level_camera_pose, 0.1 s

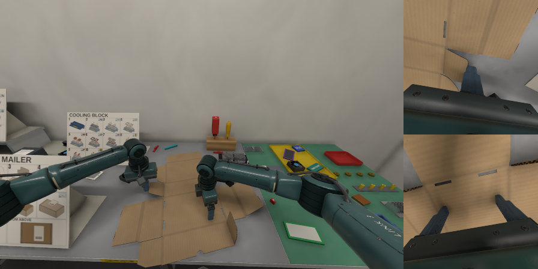R 22 529 341, 1 100 0, 22 0 -97, 100. L -238 489 387, -2 100 1, -98 -1 -22, 0. Base. Camera 544, 0 50 87, 100 0 0
R505632335501600500522500403100 L441622347498600501402499478000 B500500500

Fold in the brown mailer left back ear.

R505637335501600500523500403100 L448619349500600501402500479000
